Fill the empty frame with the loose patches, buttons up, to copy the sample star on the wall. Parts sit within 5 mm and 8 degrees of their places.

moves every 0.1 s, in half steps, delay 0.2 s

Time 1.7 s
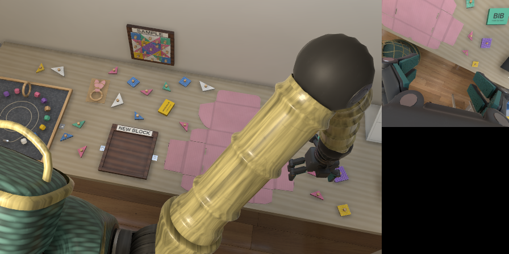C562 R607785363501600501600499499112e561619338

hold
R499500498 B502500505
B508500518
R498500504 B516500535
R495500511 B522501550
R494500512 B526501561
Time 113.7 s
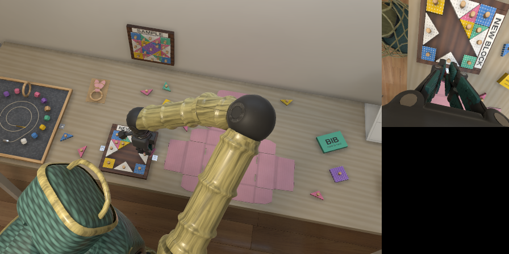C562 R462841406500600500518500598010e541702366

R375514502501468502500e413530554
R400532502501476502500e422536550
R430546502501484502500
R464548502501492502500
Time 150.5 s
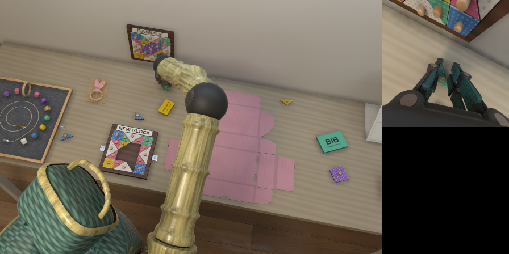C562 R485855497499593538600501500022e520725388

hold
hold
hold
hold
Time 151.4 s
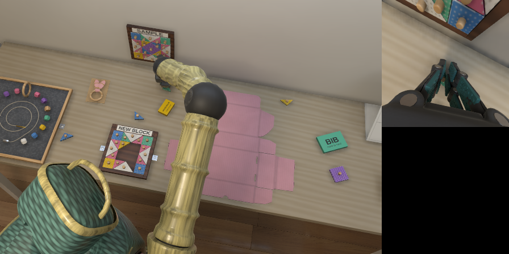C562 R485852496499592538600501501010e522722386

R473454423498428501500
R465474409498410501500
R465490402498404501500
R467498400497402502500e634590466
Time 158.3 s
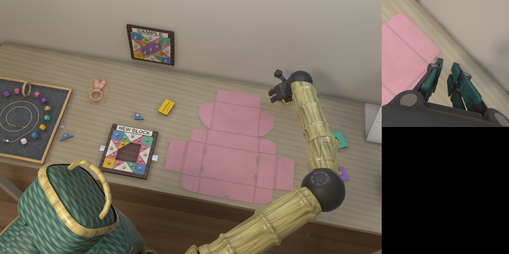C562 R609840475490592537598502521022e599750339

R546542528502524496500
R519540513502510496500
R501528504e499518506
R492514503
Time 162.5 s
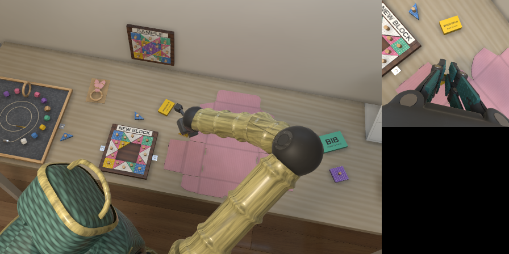C562 R500840427484592535591500542011e568701345

R382500448500488500500e444488536
R382500448501488502500e448498538
R386506450500486503500e452508543
R393514452498488501500e457520549
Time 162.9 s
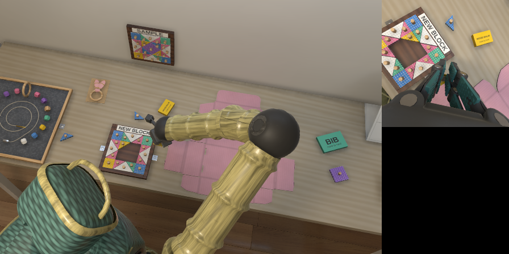C562 R475840416481592533586500551011e555697354

R413530462498492501500
R438544473501494502500
R471544487501496502500
R492536496
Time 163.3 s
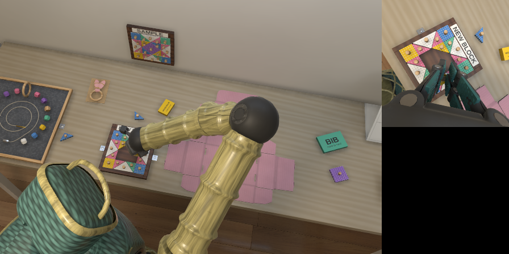C562 R456846407478593531583501556011e547704365

R499520498
hold
hold
hold
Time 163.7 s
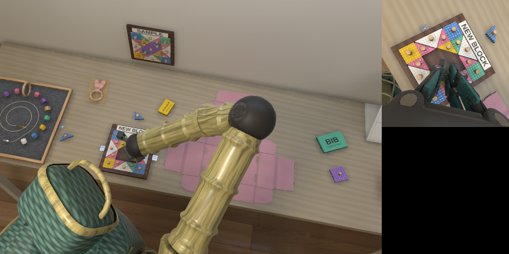C562 R455850407477592531582501557011e549710368

R499502498
R495506496
R495510496
R499512498
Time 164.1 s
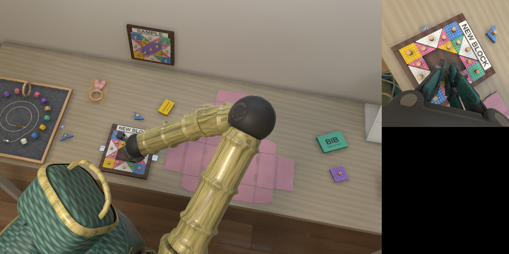C562 R454851406478592531582501557011e548711369

R502510499
R502508499
R502506496
R501504494
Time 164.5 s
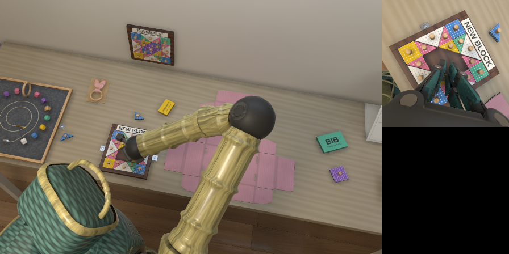C562 R454853406478592531582501557011e549713370

hold
hold
hold
R500500500500500500510
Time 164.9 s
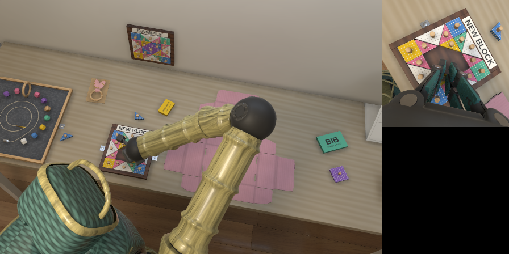C562 R454854405478592531582501557011e550714370

R500500500500500500505
hold
hold
hold
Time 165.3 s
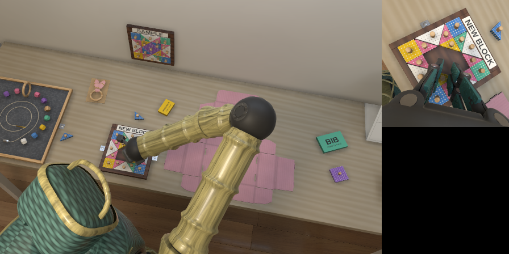C562 R455854405478592531582501557016e550714370

hold
R500486500
R500464503500502500500
R500444520496514498506
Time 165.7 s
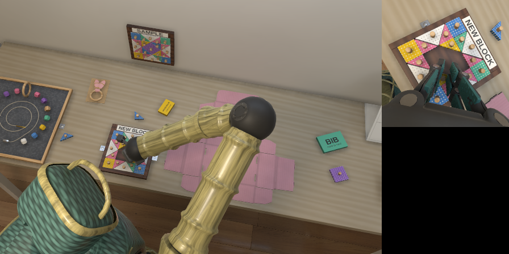C562 R455853405478592531582501557016e550713370

R502438553491532494500
R503450585485552493500
R504472606480574493500e437488522
R507490614475586496500e452526543
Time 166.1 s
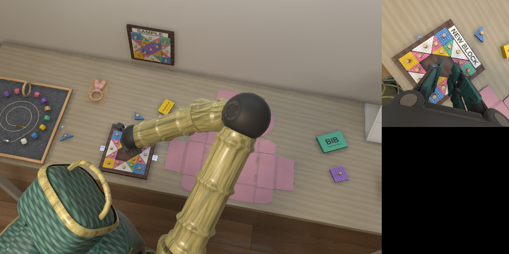C562 R455841416487595529593501537022e539700366

R511500613473590500500e462546550
R512504611474588502500e472556550
R512510608476588505500e479566550
R511524596482576509500e484568546
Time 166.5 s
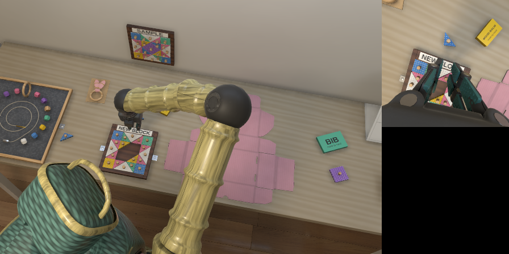C562 R457840440502599512596501473022e532709376

R508542578488554507500e486568542
R505548551494532505500
R504544522
R502530503503502500500
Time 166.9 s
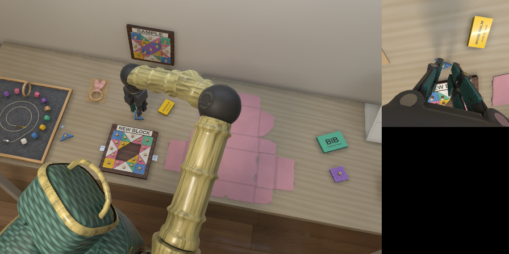C562 R459848457499600499576500435022e529723385

hold
hold
hold
hold
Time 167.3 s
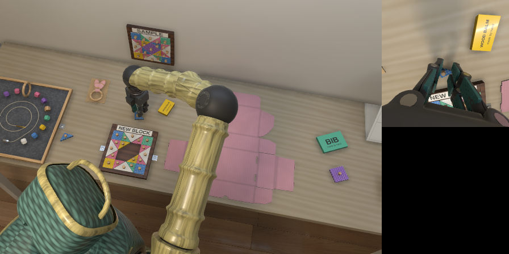C562 R459851457499600500575501434022e528725386

R501514502
R500528503
R498528501
R500520500500500500485
R499508498
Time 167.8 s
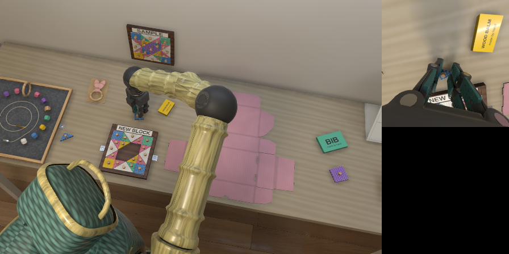C562 R459855458499600500575501434022e527727387

hold
R499500498
hold
hold
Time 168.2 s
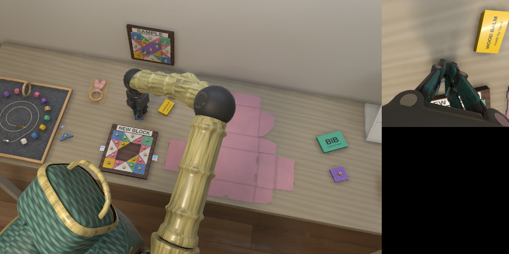C562 R459857458499600500575501434011e527728387

R499478498e508492494
R498456494500502500500e509476486
R492434472500504500500e508450474
R486428443500506500500e507432465
R477444415500512500500e500424460
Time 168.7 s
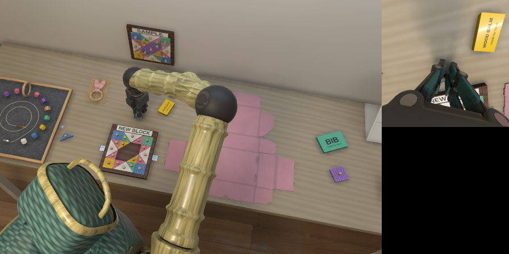C562 R459851456499600501575501433011e528722384

R471470392497516500500e490430463
R471490382497516500500e480436465
R471498382498516501500e472440468
R470508385498516501500e464448474
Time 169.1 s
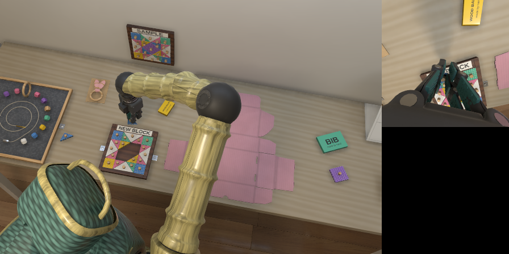C562 R453841437500600501568501427011e526706376

R472518391498516501500e456458480
R478536417497512500500e454478494
R485546446497508500500e457498509
R494544475e470512517
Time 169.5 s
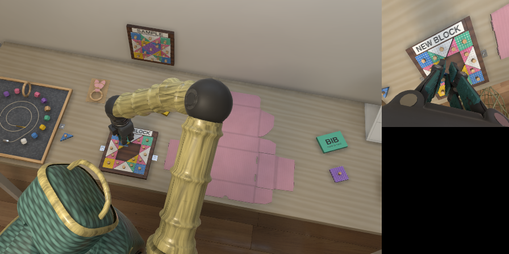C562 R448844413499600501559501419011e516696372

R498536491e482514516
R499518498e492510509
Re497502502
hold
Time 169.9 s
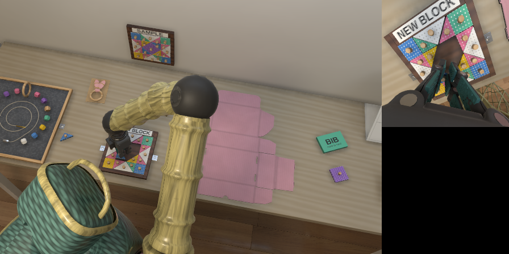C562 R446852409499600500557500418011e511699375

hold
R498504501
R498506501
R500510500
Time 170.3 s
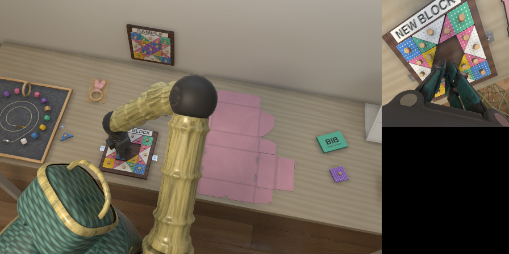C562 R446852409499600500557500418011e511699375

R500512500
R499510498
R496508498
R496506498
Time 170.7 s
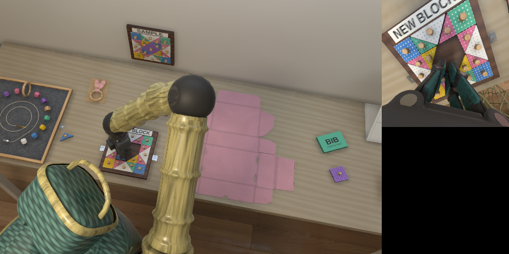C562 R446855409499600500557500418011e510700376

R498504497
R498500497501500502500
hold
hold
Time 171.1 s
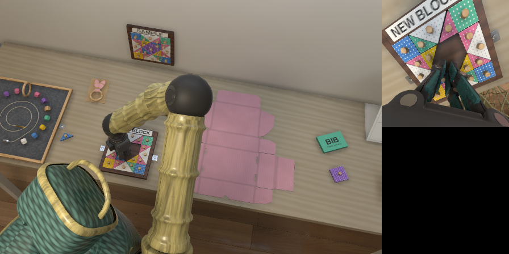C562 R445856408499600500557500418011e508700376

hold
hold
R500502500500500500510
R500502500500500500505
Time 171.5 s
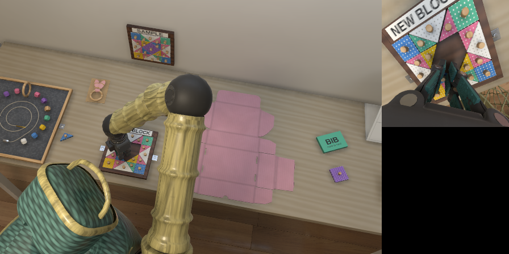C562 R445856408499600500557501418011e508700376

hold
hold
R500496500
R498476501502498499500e513490491
